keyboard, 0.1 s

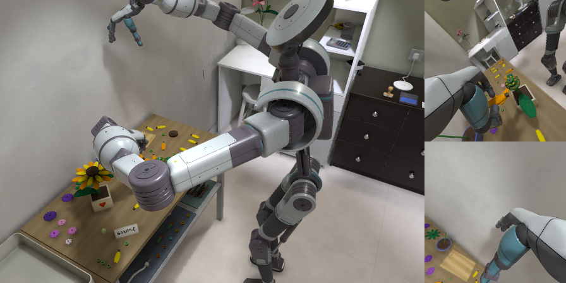R -394 638 1474, 0 100 0, -95 0 31, 119, tips 21 -14 152, 30 130 154, 6 130 155. L -339 1025 1126, -3 100 4, -54 2 -84, 10, tips 24 -36 133, 26 -78 136, 9 -54 88. Base. Camera 1271, 0 64 77, 100 0 0

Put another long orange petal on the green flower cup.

L> d10 f6 w15 e2 x1
